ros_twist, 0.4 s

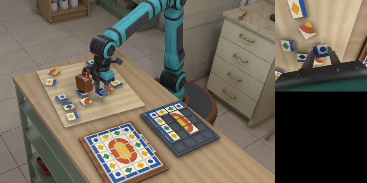R 742 88 923, 0 0 -100, -4 100 0, 44. Camera 1524 988 1824, -60 -53 -60, -71 70 9

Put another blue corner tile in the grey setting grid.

twist: {linear: {x: -0.031, y: 0.264, z: 0.011}, angular: {x: -0.01, y: -0.01, z: 0.82}}
gripper: {position: 0.035}
